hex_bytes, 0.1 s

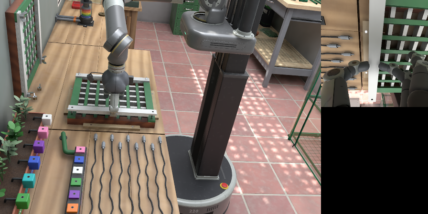R -83 749 1119, 0 100 3, -10 -3 99, 22, tips 0 -25 158, 30 100 174, 0 20 160, -30 101 174. Base. Camera 1600, 7 54 84, 99 -13 0

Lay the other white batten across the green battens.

8097FC8227EC8077F0F41800800800800800800800800800800800800800800800
